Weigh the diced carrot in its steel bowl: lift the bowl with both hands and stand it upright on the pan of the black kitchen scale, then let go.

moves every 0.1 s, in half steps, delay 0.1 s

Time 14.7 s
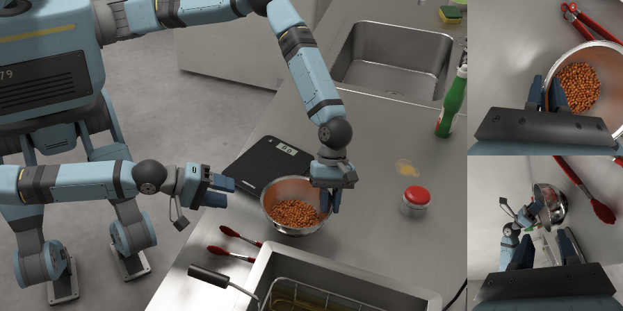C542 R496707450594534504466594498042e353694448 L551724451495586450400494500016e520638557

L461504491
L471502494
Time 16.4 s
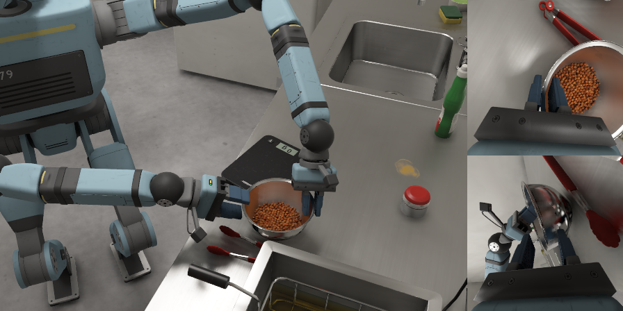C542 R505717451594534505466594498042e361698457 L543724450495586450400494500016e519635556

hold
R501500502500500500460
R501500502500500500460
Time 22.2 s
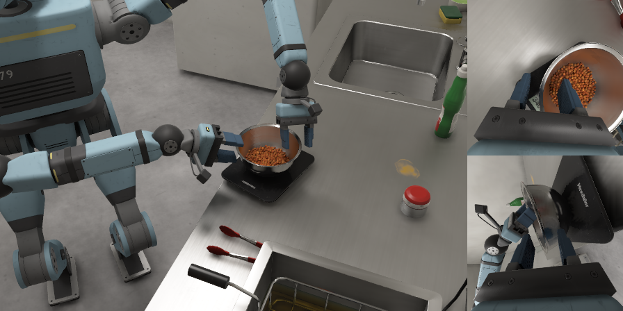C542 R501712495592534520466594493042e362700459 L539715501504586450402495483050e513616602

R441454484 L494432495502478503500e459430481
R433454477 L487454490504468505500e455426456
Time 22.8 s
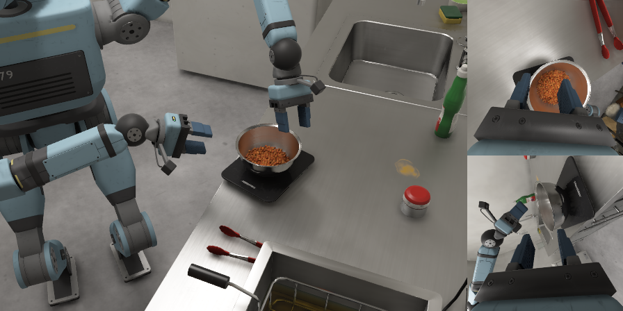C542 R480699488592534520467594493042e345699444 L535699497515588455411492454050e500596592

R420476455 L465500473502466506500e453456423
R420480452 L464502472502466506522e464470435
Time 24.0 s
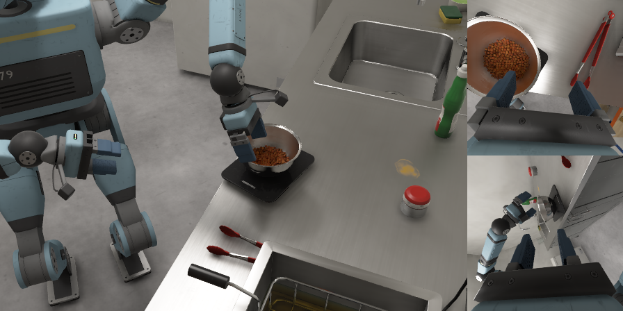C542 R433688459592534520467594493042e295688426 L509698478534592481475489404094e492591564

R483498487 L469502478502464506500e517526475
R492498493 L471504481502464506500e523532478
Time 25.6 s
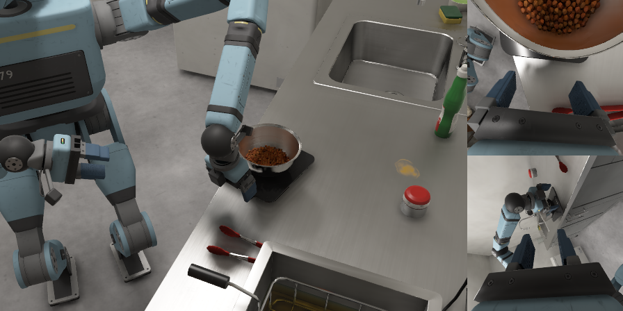C542 R429688455592534520467594493042e290687426 L498725473517597520576500435094e509623544

L500514500500498500500
L500504500
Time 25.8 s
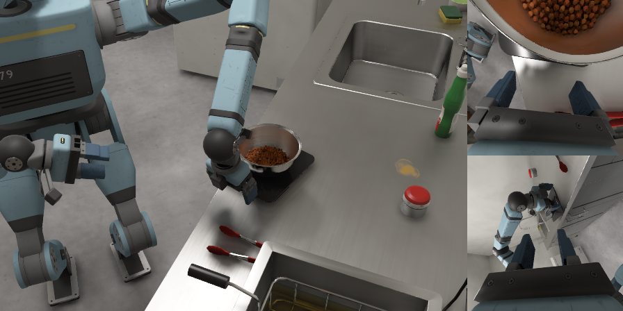C542 R429688455592534520467594493042e290687426 L498727473516597520577500437094e509624543

hold
hold
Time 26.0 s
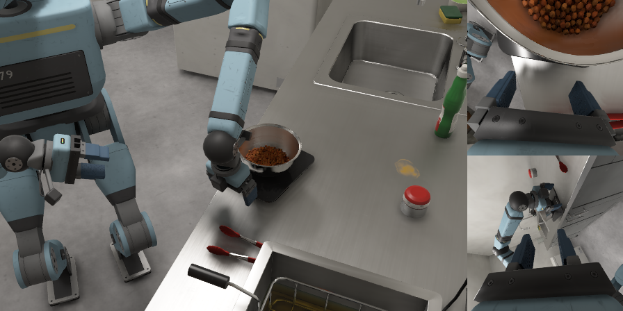C542 R429688455592534520467594493042e290687426 L498728473516597520578500437094e509624543

L500512500
L503524500
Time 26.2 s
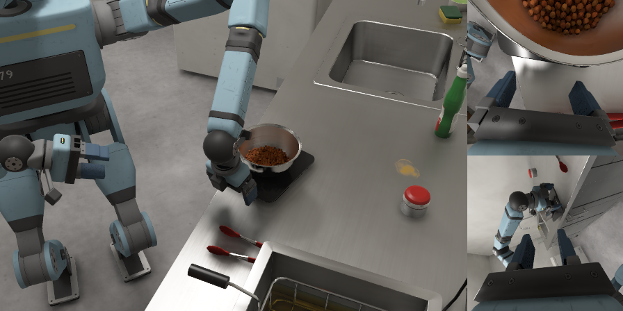C542 R429688455592534520467594493042e290687426 L498728473516597520578500437094e509624543

L506532505
L509534508
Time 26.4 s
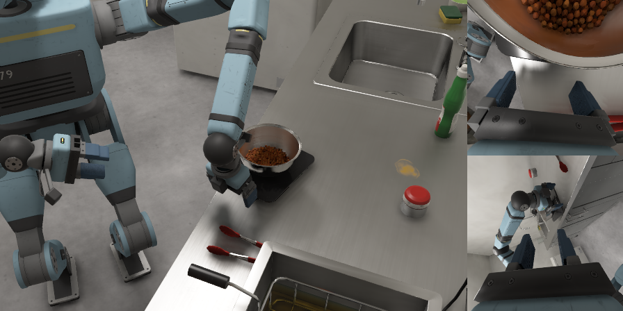C542 R429688455592534520467594493042e290687426 L499730473516597520578500437094e509626542

L510522513
L511508514
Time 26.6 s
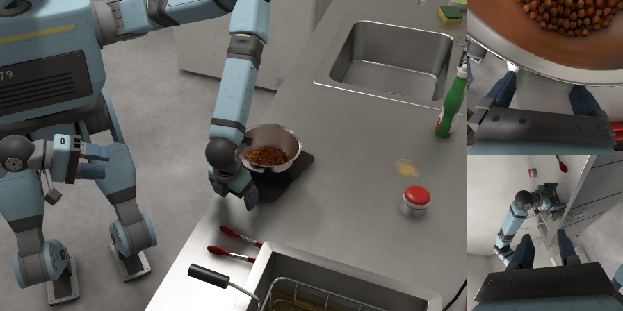C542 R429688455592534520467594493042e290687426 L500735475516597520578500437094e510628542

L509502516
L511500519500502500500
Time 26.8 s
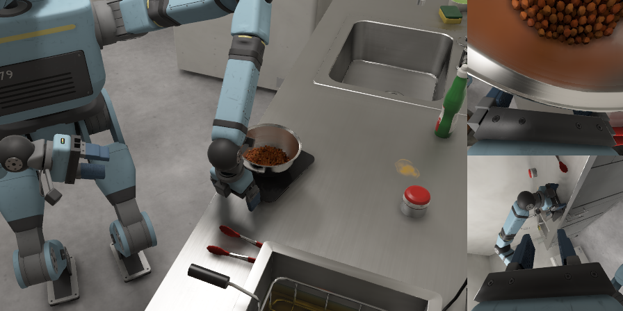C542 R429688455592534520467594493042e290687426 L501735476516597520578500437094e511628543

L519500533500506500500
L528502549502508499500
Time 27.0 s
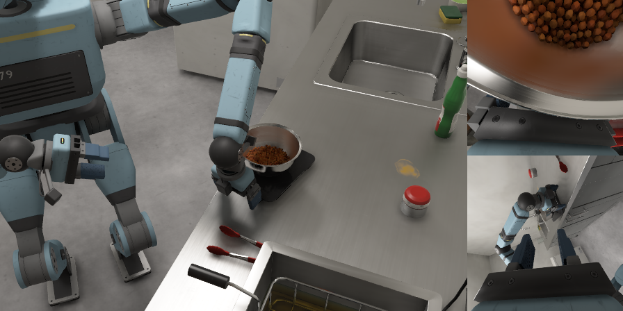C542 R429688455592534520467594493042e290687426 L502735477516597520577500437094e512628544

L534502557502508499500
L537500557500508500500
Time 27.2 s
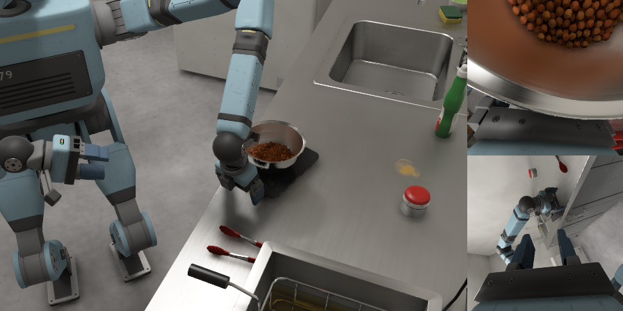C542 R429688455592534520467594493042e290687426 L504735482517597519575500434094e513627549

L539500556500508500500
L540504557502510499500
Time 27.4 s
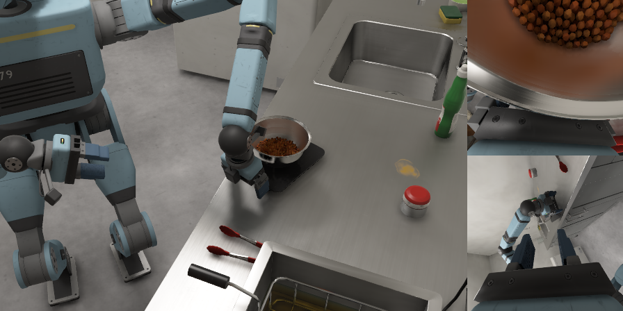C542 R429688455592534521467594493042e290687426 L508735488517597518573499432094e515627556

L542504556503510500500
L542502556503510500500e517514567
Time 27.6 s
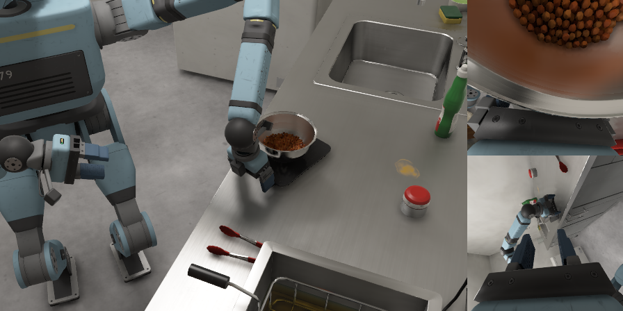C542 R429688455592534520467594493042e290687426 L512735493518597517570499429094e517627562

L542502553502510499500
L543504555502510499500
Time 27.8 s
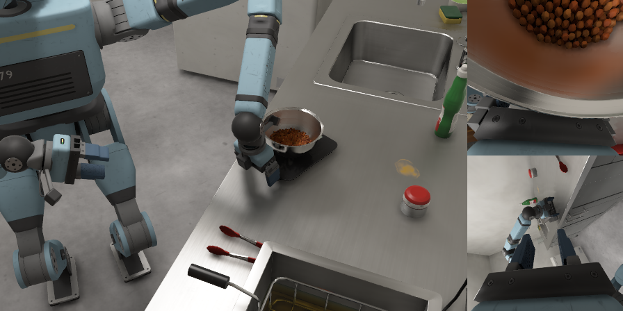C542 R429688455592534521467594493042e290687426 L516735499519597517568500426094e519629570

L545502554502508499500
L546502553502508499500
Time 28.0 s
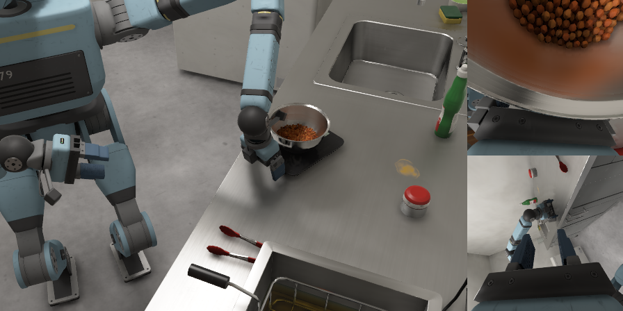C542 R429688455592534521467594493042e290687426 L520735505519597516565500424094e520630577

L547502550502510499500
L547502550502510499500
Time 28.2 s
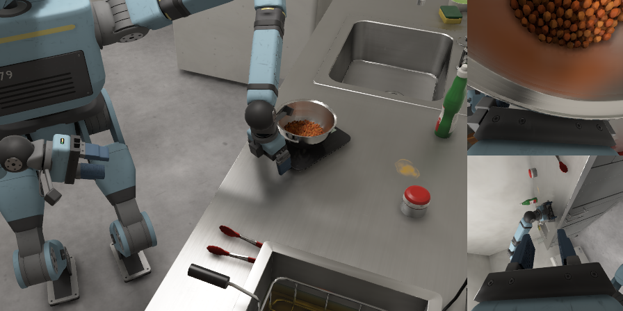C542 R429688455592534520467594493042e290687426 L526735511520597515562500421094e522633588

L550502550502510499500
L548502549502510499500
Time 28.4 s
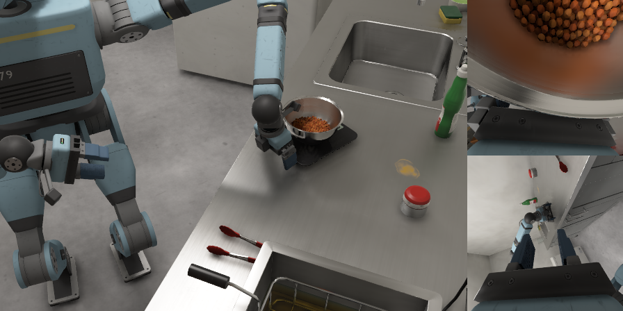C542 R429688455592534521467594493042e290687426 L529735515521597515559499419094e522634591

L550502548502510499500
L552502546502508499500
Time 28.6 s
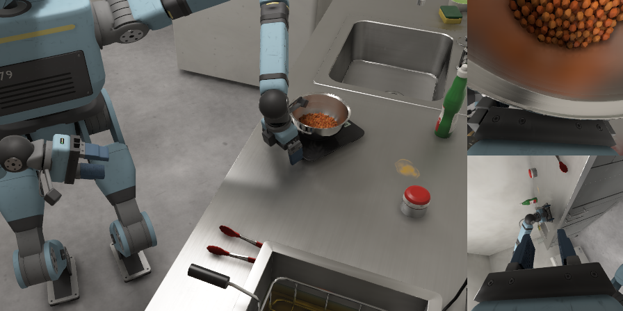C542 R429688455592534520467594493042e290687426 L534735520521597514556500417094e522637599

L548502542502508499500
L542502533502508499500
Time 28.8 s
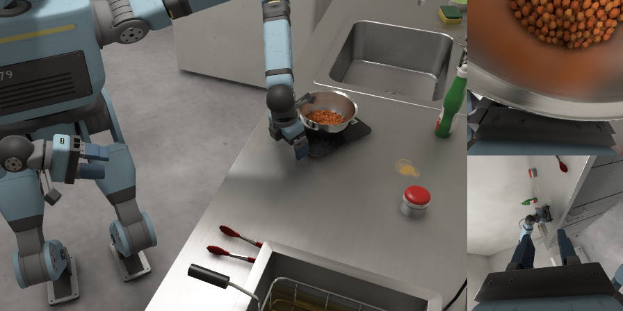C542 R429688455592534521467594493042e290687426 L539735525521597513553500415094e522641605

L531502525
L520500517502502499500
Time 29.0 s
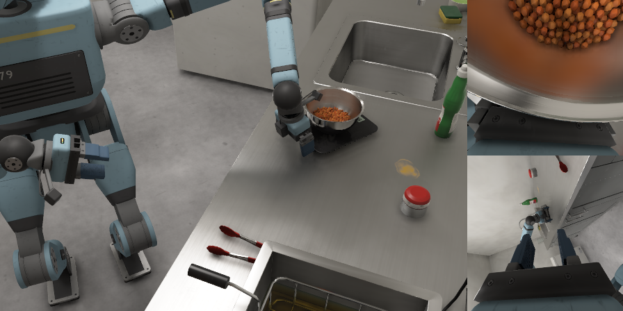C542 R429688455592534520467594493042e290687426 L544735528522597512550500413094e521643610

hold
hold
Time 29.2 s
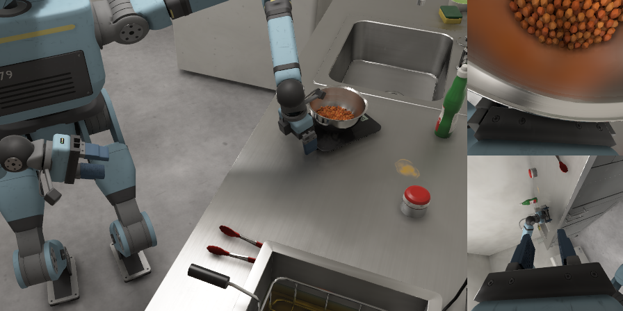C542 R429688455592534520467594493042e290687426 L546735530522597512549500413094e521643611

hold
hold
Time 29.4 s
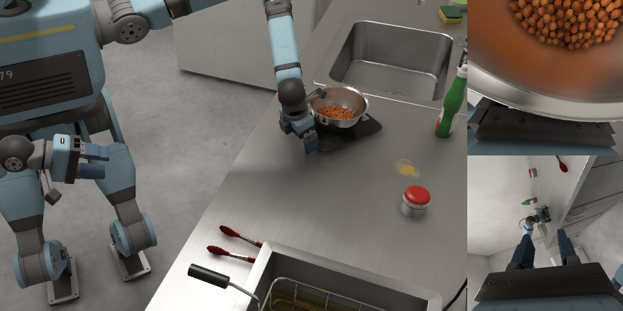C542 R429688455592534520467594493042e290687426 L546735530522597512549500413094e521643611

L504500502
hold
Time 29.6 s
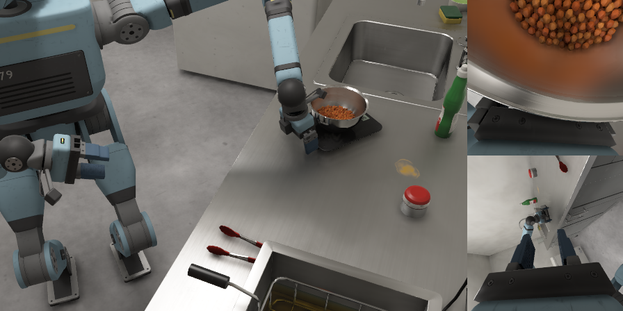C542 R429688455592534520467594493042e290687426 L546735530522597513549500413094e521643611

L503500500
hold
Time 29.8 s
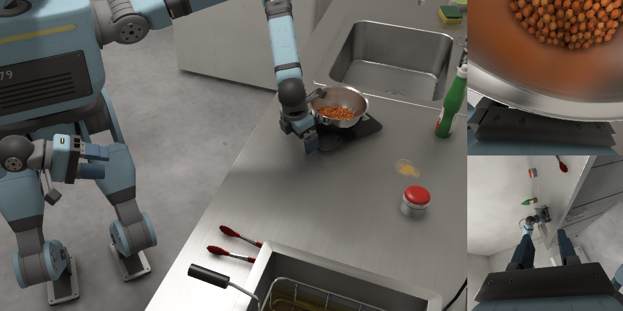C542 R429688455592534520467594493042e290687426 L546735531522597513549500413094e521643611

hold
hold
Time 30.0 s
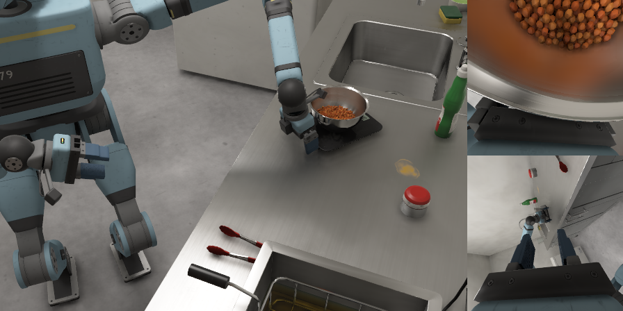C542 R429688455592534520467594493042e290687426 L546735530522597513549500413094e521643611

hold
L495492496
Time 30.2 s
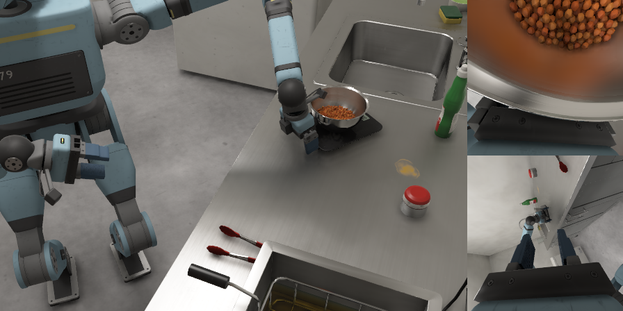C542 R429688455592534520467594493042e290687426 L546735530522597513549500413094e521643611

L484480492
L475456486
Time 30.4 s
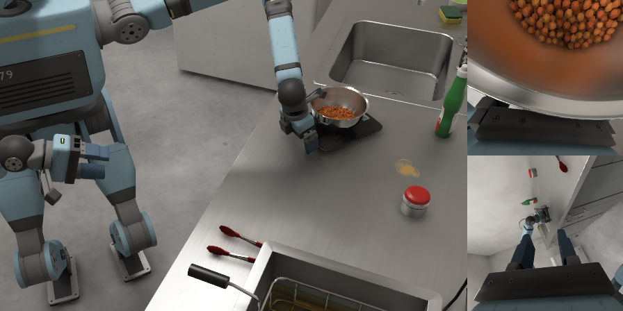C542 R429688455592534520467594493042e290687426 L546735530522597513549500413094e521642611

L473434483e489458498
L471422484e486454501
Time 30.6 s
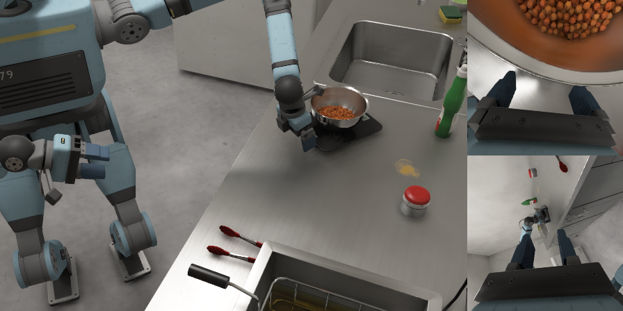C542 R429688455592534520467594493042e290687426 L543730529522597513549500413094e520640611

L474418485e484456502
L474418485e484458502
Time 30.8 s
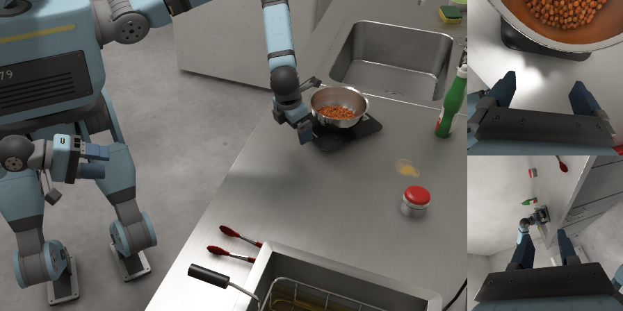C542 R429688455592534520467594493042e290687426 L540722527523597513549500413094e518634611

L474422485e484460502
L474428485
